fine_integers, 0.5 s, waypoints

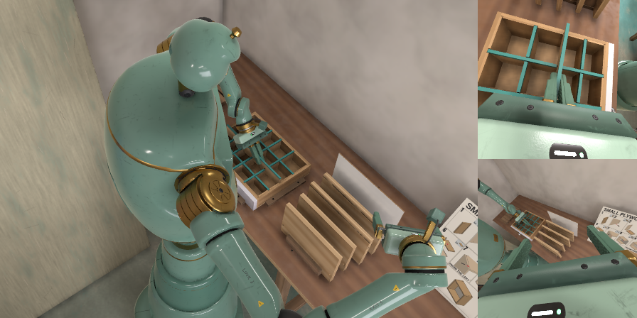R 458 -334 570, 28 79 -55, 94 -34 -1, 110. L 290 248 71, 30 -58 -76, -89 -47 0, 5. Base. Camera -49 -840 1566, 14 59 -80, 98 -18 4
45803,-33386,56963,-19369,-13579,-10368,11000,28985,24837,7107,22652,-13663,8397,531,0,0,0

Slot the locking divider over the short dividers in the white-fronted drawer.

45806,-33359,56967,-19372,-13584,-10377,11000,28994,24885,5778,22665,-13666,8391,19,-10,0,2
